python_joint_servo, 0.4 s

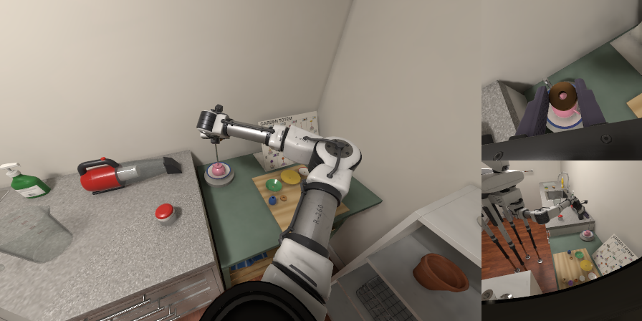R joints 25 103 -88 103 59 -71 -107, 840 264 299, 71 17 -68, 23 -97 0, 33. Torso joints 670. Base. Head 14 40. Camera 253 20 691, 74 18 -65, 23 -97 0
arm.servo_j([0.441, 1.798, -1.543, 1.799, 1.022, -1.235, -1.871])
arm.gripper.move(0.033)
torso.move(0.670)
base.move(0.000, 0.000, 0.000)
head.move(0.236, 0.704)

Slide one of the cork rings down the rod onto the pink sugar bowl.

arm.servo_j([0.383, 1.787, -1.557, 1.719, 1.017, -1.224, -1.892])
arm.gripper.move(0.023)
